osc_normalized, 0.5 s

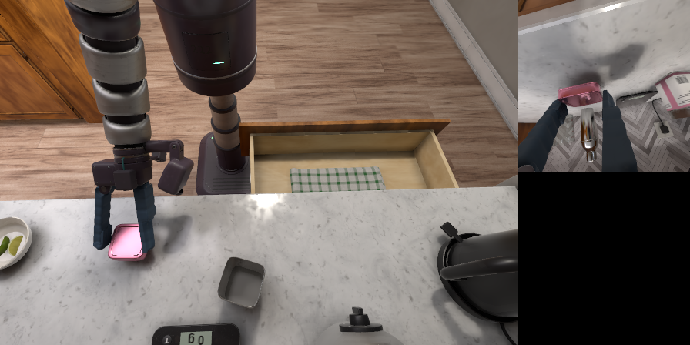R 665 -116 964, 75 1 -67, 3 100 5, 81. Camera 797 115 1518, -47 3 -88, 4 100 1

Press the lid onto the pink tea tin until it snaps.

[0.208, 0.517, 0.387, -0.078, -0.051, -0.146, -0.22]
